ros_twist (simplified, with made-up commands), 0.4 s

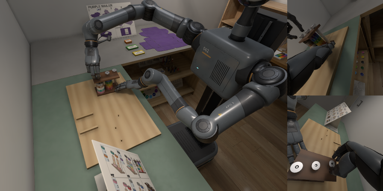R 621 -301 156, 1 -1 -100, 36 93 -1, 30, tips 17 23 124, 26 70 125, 6 70 125, -13 40 67. L 447 -220 6, 4 -4 -100, -69 72 -6, 28, tips 58 -103 74, 33 -143 96, 6 -153 102, -22 -144 97. Base. Camera 707 388 660, -34 -62 -71, -90 44 5

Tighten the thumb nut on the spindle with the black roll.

right_twist: {linear: {x: 0.001, y: -0.002, z: -0.003}, angular: {x: 0.01, y: -0.01, z: 2.09}}
right_gripper: {position: 0.030}
right_thumb: {thumb_x: 0.000, thumb_y: 0.000, thumb_z: 0.000}
right_index: {index_x: 0.000, index_y: 0.000, index_z: 0.000}
right_middle: {middle_x: 0.000, middle_y: 0.000, middle_z: 0.000}
right_ring: {ring_x: 0.000, ring_y: 0.000, ring_z: 0.000}
left_twist: {linear: {x: 0.000, y: 0.000, z: 0.000}, angular: {x: 0.00, y: 0.00, z: 0.00}}
left_gripper: {position: 0.013}
left_thumb: {thumb_x: 0.000, thumb_y: 0.000, thumb_z: 0.000}
left_index: {index_x: 0.000, index_y: 0.000, index_z: 0.000}
left_middle: {middle_x: 0.000, middle_y: 0.000, middle_z: 0.000}
left_ring: {ring_x: 0.000, ring_y: 0.000, ring_z: 0.000}
cmd_vel: {linear: {x: 0.000, y: 0.000}, angular: {z: 0.000}}
